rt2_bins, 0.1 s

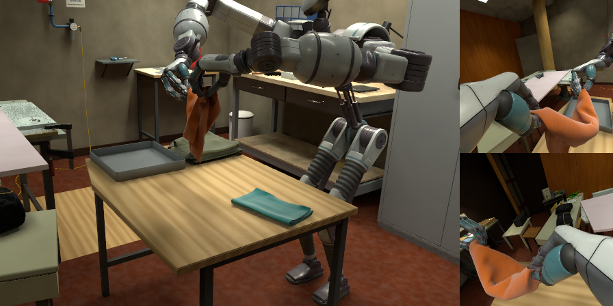R 796 25 1090, -4 78 -63, 100 2 -4, 0, tips 19 50 153, 31 61 155, 5 64 156. L 848 254 1136, 0 -55 -84, -69 61 -39, 0, tips 22 -52 151, 28 -71 154, 6 -67 153. Base. Camera 1519 1389 1372, -53 -79 -31, -83 55 3

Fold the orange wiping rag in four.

0 128 127 134 120 124 127 255 128 128 128 128 128 128 128 128 128 127 127 122 125 134 131 255 128 128 128 128 128 128 128 128 128 128 128 128
